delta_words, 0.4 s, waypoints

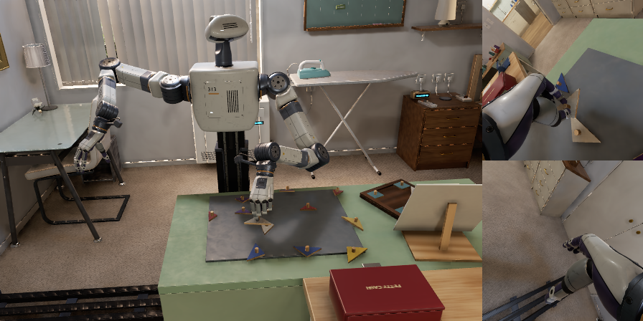R -618 663 1454, 0 100 0, -67 0 -74, 96, tips 15 -12 123, 21 106 124, 4 106 125, -13 107 122, -28 104 102. L 25 752 1174, 1 100 -1, 27 0 96, 1, tips 15 -35 124, 16 -58 125, 7 -44 71, -10 -40 63, -22 -39 57. Base. Camera 1684, -2 42 91, 100 4 0

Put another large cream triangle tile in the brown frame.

R left 1 L right 151 up 1 away 20 cw 17 close 1t500497499i500503499m500500500r500500501l500500500 B500500500
